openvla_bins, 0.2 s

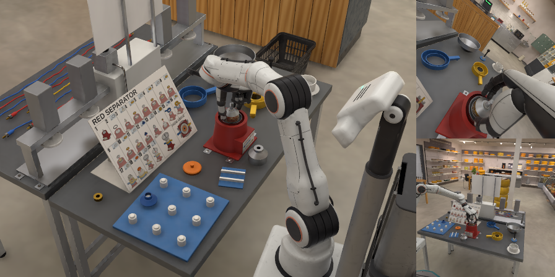R 84 -108 1914, 1 76 65, 57 -54 62, 63, tips 21 24 176, 34 108 178, 9 109 178, -14 59 84, -31 57 76. Base. Camera 2086, 0 -76 -65

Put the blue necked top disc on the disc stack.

128 128 128 128 128 128 120 128 128 128 128 128 128 128 128 128 128 128 129 128 128 128 128 128 128
